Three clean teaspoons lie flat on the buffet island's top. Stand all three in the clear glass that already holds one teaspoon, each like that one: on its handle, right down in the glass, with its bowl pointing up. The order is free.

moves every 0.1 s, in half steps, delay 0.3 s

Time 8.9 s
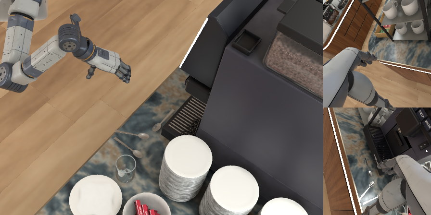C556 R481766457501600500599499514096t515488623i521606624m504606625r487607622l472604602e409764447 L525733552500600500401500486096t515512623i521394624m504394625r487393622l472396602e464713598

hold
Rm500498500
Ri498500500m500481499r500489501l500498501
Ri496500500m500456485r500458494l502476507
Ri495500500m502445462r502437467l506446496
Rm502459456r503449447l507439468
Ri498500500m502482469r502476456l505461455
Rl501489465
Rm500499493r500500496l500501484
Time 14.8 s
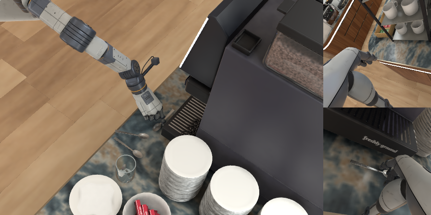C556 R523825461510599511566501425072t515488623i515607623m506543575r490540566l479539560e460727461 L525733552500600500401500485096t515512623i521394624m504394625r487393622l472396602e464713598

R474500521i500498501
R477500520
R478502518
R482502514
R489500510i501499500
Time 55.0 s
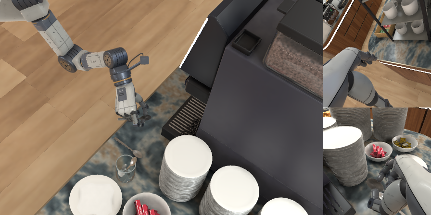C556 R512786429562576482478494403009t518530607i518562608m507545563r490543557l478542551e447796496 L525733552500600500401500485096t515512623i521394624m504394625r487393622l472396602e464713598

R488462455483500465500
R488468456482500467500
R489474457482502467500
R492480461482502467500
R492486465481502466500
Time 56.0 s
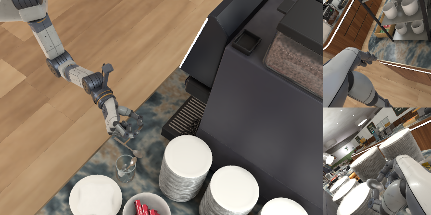C556 R509767407592518466470479407009t518530607i518562608m507546563r490543556l478542551e436800492 L525733552500600500401500485096t515512623i521394624m504394625r487393622l472396602e464713598

R499498497494502490500
hold
hold
hold
R490506498503500493500
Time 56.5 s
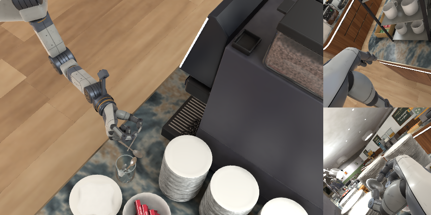C556 R508766405593500463464475410009t518530607i518562608m507546563r490543556l478542551e438800496 L525733552500600500401500485096t515512623i521394624m504394625r487393622l472396602e464713598

R480512495505500485500
R470516493506500478500
R465524490507500477500
R468552489508498479500
R473580487505498485500
R481590489502500492500
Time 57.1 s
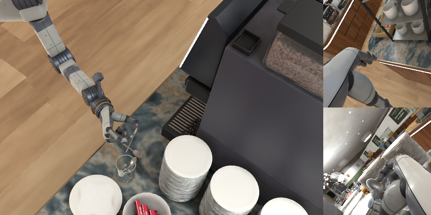C556 R505767404593492463462482409009t518530607i518562608m507546563r490543556l478542551e436801498 L525733552500600500401500485096t515512623i521394624m504394625r487393622l472396602e464713598

R489586490
R493578492
R494562493
R495548496
R497534496
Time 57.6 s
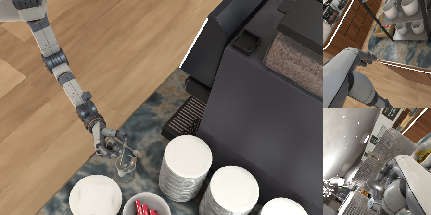C556 R498787401591483463461490408009t517530607i518562608m507546563r490543556l478542551e430803498 L525733552500600500401500485096t515512623i521394624m504394625r487393622l472396602e464713598

R499520497
hold
hold
hold
R500500500t500505497i501494497
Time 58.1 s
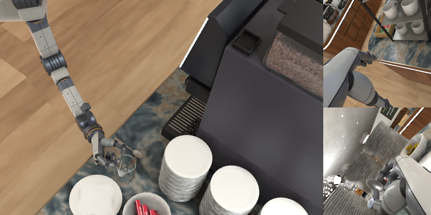C556 R497798400591482463461489408009t517530607i518562608m507546563r490543556l478542551e429803496 L525733552500600500401500485096t515512623i521394624m504394625r487393622l472396602e464713598

R500502500t499500500i500499500
Rt500498500i500502500
R500500500t500495500i500504500
R500498500t500491501i499511500m500499503r500499502l500499501
Rm500498507r500500504l501497503
Rt499497499i499506499m500498507r500499504l501498505
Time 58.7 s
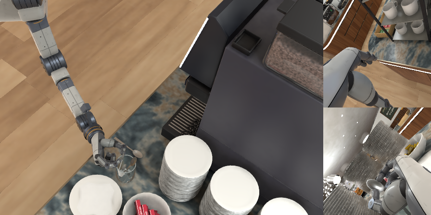C556 R497799400591483463461490408010t517529607i518562609m507546563r490543556l478542551e429803496 L525733552500600500401500485096t515512623i521394624m504394625r487393622l472396602e464713598

Ri500501499m500499507r500498506
Rm500500505r500498505l500500502
R500498500r500500503l500501503
R499484502r500500502
R496466503m500500501r500500502
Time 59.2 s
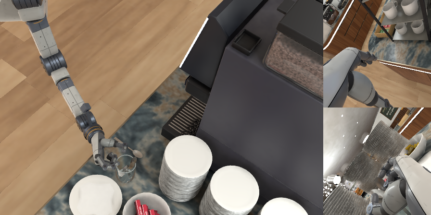C556 R497799400591483463461490408021t516522607i517572608m507543571r490541562l478539556e429803496 L525733552500600500401500485096t515512623i521394624m504394625r487393622l472396602e464713598

R487452505l500500501
R478446509502500501500
R474446512505502509500
R476454513509504518500l501499501
R488470512514504527500e490502511
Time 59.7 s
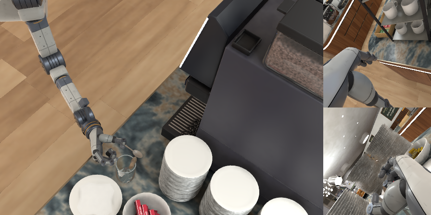C556 R495791401591483463461490408021t516522606i517572608m507543574r490541566l478540558e428803497 L525733552500600500401500485096t515512623i521394624m504394625r487393622l472396602e464713598

R499486511517504530500e500500504
R506496512517506530500e512498503
R509500518517506530500
R508504520517506530500
R509508522518506533500
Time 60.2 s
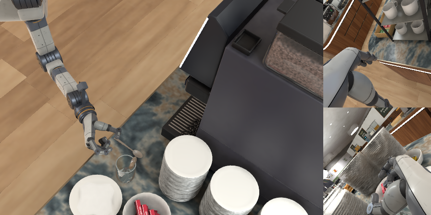C556 R492783403591503460460492409021t516522606i517572608m507543574r490541566l479539559e425804501 L525733552500600500401500485096t515512623i521394624m504394625r487393622l472396602e464713598

R511512523518506531500
R510516525518506531500
R512522526520506532500
R512526526519506529500
R512530526519506529500e529490500
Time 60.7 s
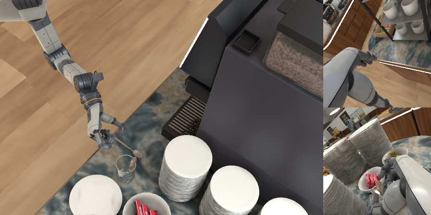C556 R494786409582539458456495410021t516522606i517572608m507543574r490541566l479539559e432803503 L525733552500600500401500485096t515512623i521394624m504394625r487393622l472396602e464713598

R511534528520506532500e520492492
R512536526520506532500e513492482
R512538526519506529500e509492476
R510544525519508529500e504494469
R509548522519508529500e504492464
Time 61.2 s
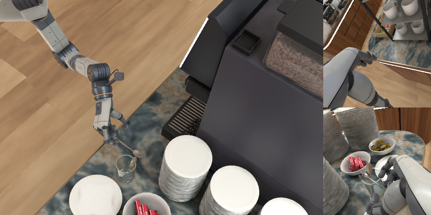C556 R496795417564568463452498412021t516522606i517572608m507543574r490541566l479539559e440800504 L525733552500600500401500485096t515512623i521394624m504394625r487393622l472396602e464713598

R507552519521506530500e515488474
R507556517522506528500e526486488
R508558515520508527500e530484492
R507558512518508526500e534480498
R503552508517506524500e531480499
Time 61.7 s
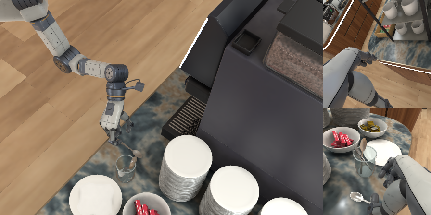C556 R497809423540588474446500416021t516522606i517572608m507543574r490541566l479539559e442798496 L525733552500600500401500485096t515512623i521394624m504394625r487393622l472396602e464713598

R502546505516504518500
R502536501511502514500
R502528501508502511500
R501516503506502507500
hold
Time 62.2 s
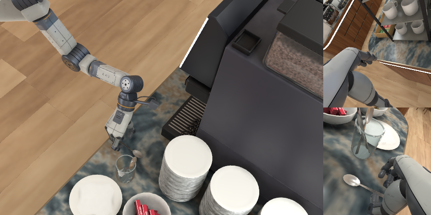C556 R498824426518597487441500419021t516522606i517572608m507543574r490541566l479539559e450793495 L525733552500600500401500485096t515512623i521394624m504394625r487393622l472396602e464713598

hold
hold
R500502500t501501500i500499500
R498506504t501504499i501495499m500500499r500500499l500500499
R497508507498500499500t501502500i500499500m499500500r500499500l500500501
R497508507t500505499i500495499m500500499r500500499l500500499
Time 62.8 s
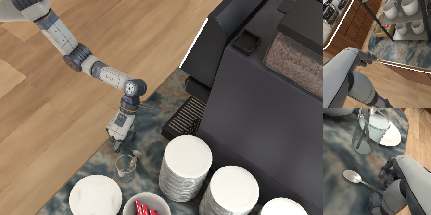C556 R498826427514599490440500420021t516522606i517572608m507543574r490541566l479539559e452791494 L525733552500600500401500485096t515512623i521394624m504394625r487393622l472396602e464713598

R500510504500498500500t500502501i500498501m500500501r500500501l500500501
R501512503t500502499i500496499m500500499r500500499l500500499
R500512500t500499500i500500501m500500501r500500501l500500501
R500512500t500502499i500496499m500500499r500500499l501500499
R500512500t500499501i500500501m500500501r500500501l501500501
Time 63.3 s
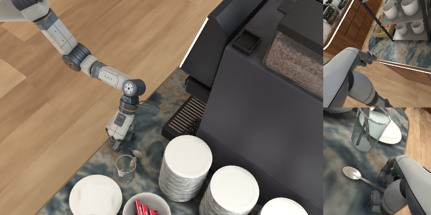C556 R497829428514598490441500419014t517527606i517567607m506543574r490540566l478539559e451793495 L525733552500600500401500485096t515512623i521394624m504394625r487393622l472396602e464713598

R500500500t500500501i500501501
hold
Ri499502501
Ri499502500
hold
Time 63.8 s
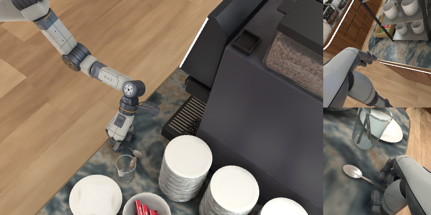C556 R497830428514598490441500419013t517527606i518566608m506543574r490540566l479539560e451793495 L525733552500600500401500485096t515512623i521394624m504394625r487393622l472396602e464713598

hold
Rt501505500i501496500
hold
Ri500495500
R500502500t500502500i500495500
Ri500495500
Rt500501500i501495500
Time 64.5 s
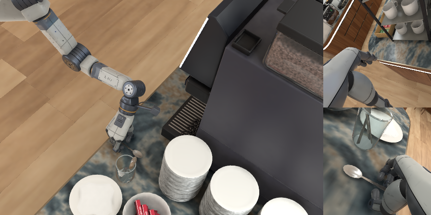C556 R497830428514598490441500419008t518531606i518564608m506543574r490540566l479539560e451793495 L525733552500600500401500485096t515512623i521394624m504394625r487393622l472396602e464713598

Rt500502500i501495500
R500504500t500503500i501495500
Rt499504500i500495500
Ri500496500
R500502500t500499500i499500500
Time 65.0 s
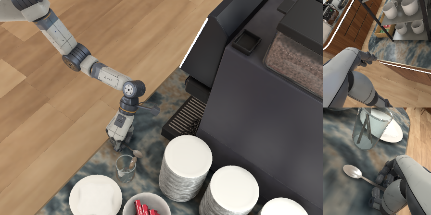C556 R497830428514598490441500419002t518533606i519557608m506543574r490540566l479539560e451793495 L525733552500600500401500485096t515512623i521394624m504394625r487393622l472396602e464713598

Rt500501498i500498498m500500499r500500499l500500499
Rt501504497i501496497m500500497r500500497l500500497
Rt500505497i501495497
Rt500505498m500500497r500500497l501500497
Rt500506498i501494497m500500497r500500497l501501497
Rm500500497r500500497
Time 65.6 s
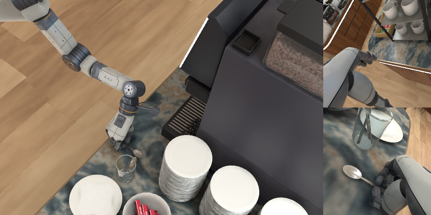C556 R497830428514598490441500419000t518534606i519555607m506543573r490540565l479539559e451793495 L525733552500600500401500485096t515512623i521394624m504394625r487393622l472396602e464713598

Rm500500497r500500497l500500498
Rm500500497r500500497l500500498
hold
R498500504m500500497r500501497l500501498
R498498508
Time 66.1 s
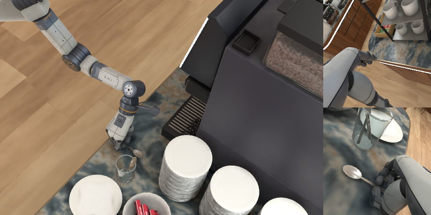C556 R497830428514598490441500419000t518535606i519555608m507543568r490540561l479540554e451793495 L525733552500600500401500485096t515512623i521394624m504394625r487393622l472396602e464713598

R498496514500498500500t500504498i501495498m500501497
R497496521500494500500t501503499i501497499r499501499l500501499
R497498525500494500500t500502499m500501500r499502500l500501500
R497500525500496500500m500500502r500501501l500500501
R498502519500496500500m500500503r500500502
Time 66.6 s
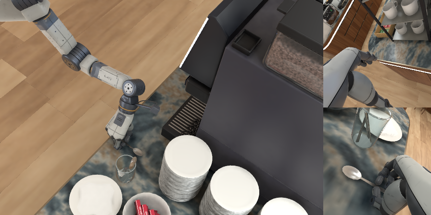C556 R497830429514598490441500419000t517535606i519555608m507544565r490541557l479540552e450794496 L525733552500600500401500485096t515512623i521394624m504394625r487393622l472396602e464713598

R499502511l501499502
hold
hold
hold
Rt500501499i500499499
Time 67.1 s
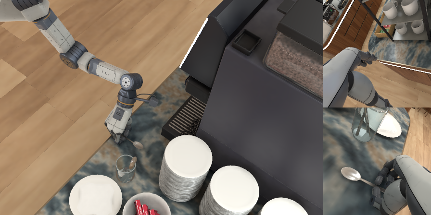C556 R496830435515598490445500417000t518535606i519554608m507544566r490542558l478541553e448796500 L525733552500600500401500485096t515512623i521394624m504394625r487393622l472396602e464713598

R500498500t500501500i500499500
R502496501t500498500i500502500
R503496499t500495501i500504500
R509496495t500492500i499512500m500500502r500500501l500500501
R512496493t499489501i498516500m500499505r500500503l500499503
R519496489i498513500m500499505r500500504l500499504
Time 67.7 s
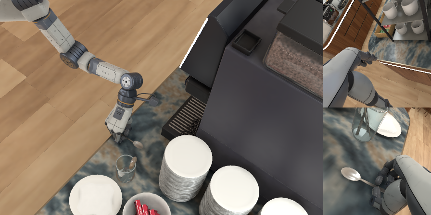C556 R497829435515598491445500417001t518534606i519555608m507544566r490542559l479540554e448796500 L525733552500600500401500485096t515512623i521394624m504394625r487393622l472396602e464713598

R524498487t499495500m500499505l500499504
R532498484r500500502l500500502
R535500481m500500502r500500502l500500502
R533502482
R527504486m500500501
